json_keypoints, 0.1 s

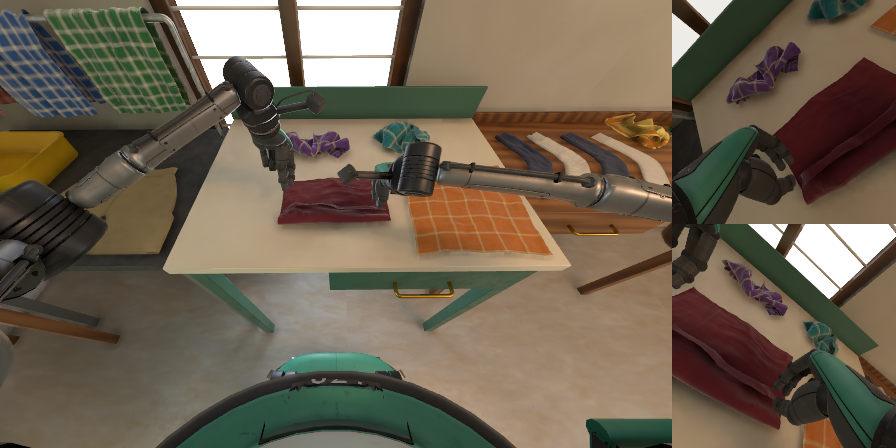R 486 -104 897, 4 0 -100, 100 0 4, 7, tips 15 36 125, 23 58 126, 6 58 125, -10 40 66, -22 39 59. L 512 120 929, -42 0 -91, -91 0 42, 12, tips 15 -34 124, 24 -61 126, 6 -60 126, -10 -41 66, -21 -39 60. Base. Head 0 48. Camera 123 0 1303, 58 0 -81, 0 -100 0
{"right": {"points": [481.1, -104.0, 1016.9, 472.5, -104.1, 896.4, 499.8, -104.1, 897.6], "thumb": [15.0, 35.6, 124.8], "index": [23.4, 57.6, 125.5], "middle": [6.1, 58.3, 125.4], "ring": [-9.9, 40.1, 65.9], "little": [-21.6, 39.3, 59.4]}, "left": {"points": [562.6, 119.4, 1038.3, 497.6, 119.5, 936.2, 526.7, 119.5, 922.7], "thumb": [14.8, -33.7, 124.2], "index": [24.1, -60.9, 125.8], "middle": [6.2, -60.5, 125.8], "ring": [-9.6, -40.5, 65.8], "little": [-21.5, -39.4, 59.7]}, "base": [0.0, 0.0, 0.000], "head": [0.001, 0.839]}

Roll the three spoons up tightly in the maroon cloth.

{"right": {"points": [477.6, -104.1, 1008.4, 470.9, -104.1, 887.8, 498.3, -104.1, 889.4], "thumb": [14.8, 35.7, 124.8], "index": [23.4, 57.5, 125.5], "middle": [6.1, 58.2, 125.4], "ring": [-9.9, 40.0, 65.9], "little": [-21.4, 39.3, 59.5]}, "left": {"points": [562.9, 119.5, 1038.7, 497.7, 119.5, 936.6, 527.3, 119.6, 922.9], "thumb": [14.6, -32.8, 124.5], "index": [24.1, -60.8, 125.9], "middle": [6.2, -60.4, 125.9], "ring": [-9.7, -40.6, 65.8], "little": [-21.3, -39.4, 59.8]}, "base": [-0.2, 0.0, 0.000]}
